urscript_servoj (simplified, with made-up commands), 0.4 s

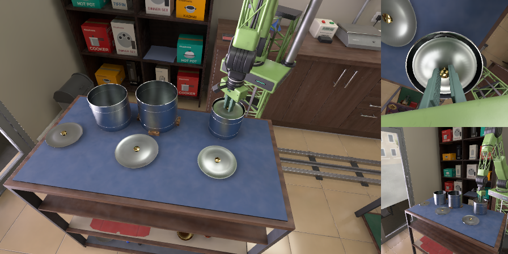R joints -15 29 139 0 11 33, 557 137 1029, 0 0 -100, -30 -95 0, 18. Torso joints 755. Base. Camera 1205 392 1610, -57 -39 -72, -62 78 6
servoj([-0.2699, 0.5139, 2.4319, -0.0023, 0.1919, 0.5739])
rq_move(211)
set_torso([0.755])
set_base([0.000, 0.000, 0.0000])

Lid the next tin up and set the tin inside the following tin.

servoj([-0.2696, 0.5198, 2.4318, -0.0009, 0.1875, 0.5722])
rq_move(254)
set_base([0.000, 0.000, -0.0001])
